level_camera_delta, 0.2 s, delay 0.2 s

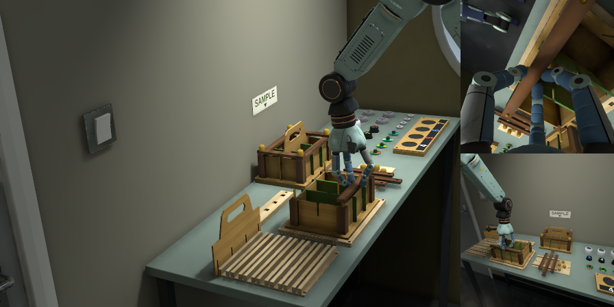R 262 659 1498, 12 99 -9, -86 15 50, 19, tips 0 -24 147, 12 7 146, -12 8 145. Base. Camera 772, -3 35 94, 100 8 0

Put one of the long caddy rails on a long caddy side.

R500511499500500500484t500509497i494496496m506496497
